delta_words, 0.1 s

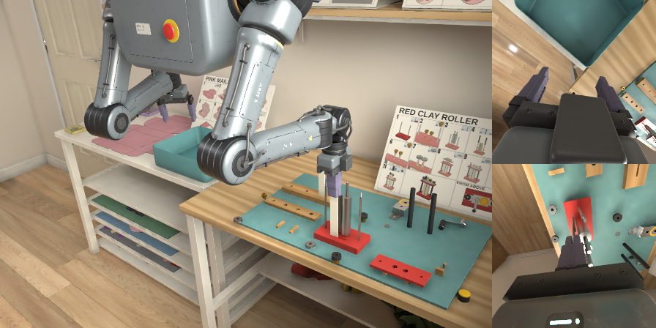R 198 608 1072, 2 100 2, 65 -3 76, 2. L -273 517 1512, 6 97 25, 98 -2 -19, 94. Base. Camera 783, -3 43 90, 100 7 0

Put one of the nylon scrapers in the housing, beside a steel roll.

R down 5 tipaway 0 close 2 L right 0 B500500500
